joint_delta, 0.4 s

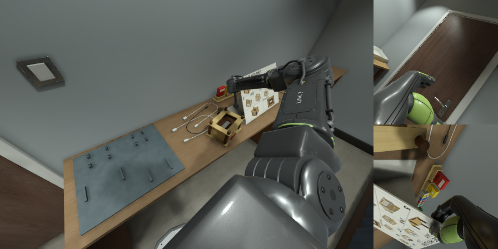R joints -53 108 16 74 30 -46 0, 425 -785 218, -16 -98 -15, 85 -6 -52, 0, tips 14 40 124, 24 53 125, 5 53 124, -10 43 56, -22 42 50. L joints -48 11 74 143 108 -25 32, 254 436 388, 90 -44 0, -42 -85 -33, 96, tips 15 12 123, 21 -106 124, 4 -106 125, -13 -107 122, -28 -104 102. Torso joints 420. Base. Head -40 45. Camera 81 -54 632, 54 -45 -71, -64 -77 0

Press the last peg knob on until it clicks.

R498502501499502500501507t500494500i500506500m500506500r500499500l500500500 L500500500501500501501500 E500500
